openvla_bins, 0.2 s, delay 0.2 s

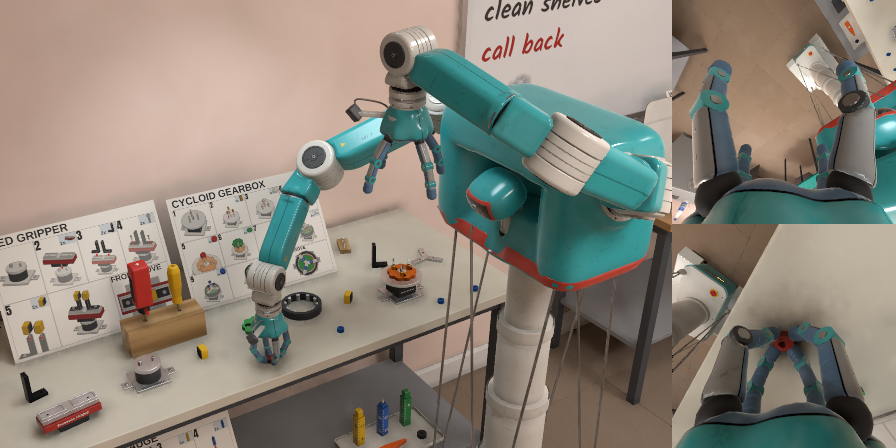R -152 312 1902, 1 89 45, -41 -40 82, 16, tips 0 -16 122, 16 0 122, 0 14 122, -14 0 122. L 115 -78 1347, 1 89 45, -51 -39 77, 126, tips 0 73 123, 73 0 123, 0 -73 123, -73 0 123. Base. Camera 1151, -1 -89 -45

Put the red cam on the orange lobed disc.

129 112 124 128 128 128 2 128 129 127 128 128 128 128 127 127 128 128 128 128 128 128 128 128 128 255 128 128 128 128 128 128 128 128 128 128 128 128 128 128 128
